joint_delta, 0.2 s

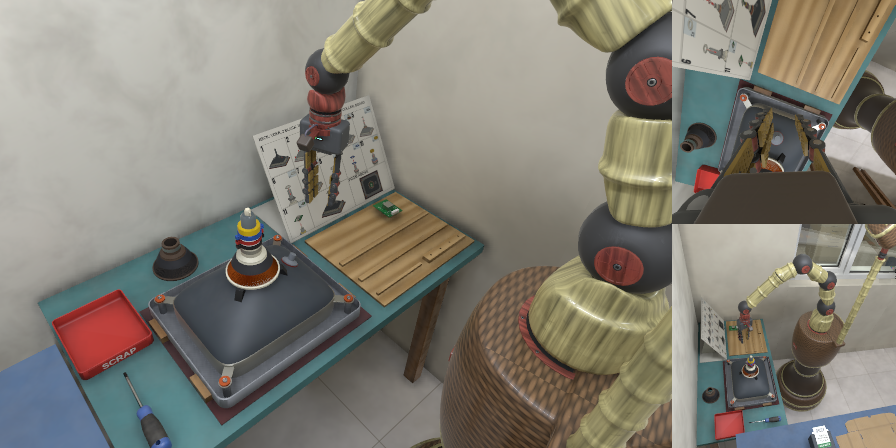R joints 6 15 32 89 1 43 70, 597 -52 234, 0 1 -100, -97 -24 -1, 36. Torso joints 227. Base. Camera 81 609 834, 45 -63 -63, -79 -61 5

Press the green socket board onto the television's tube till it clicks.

R551523508487492478345500 B500500500
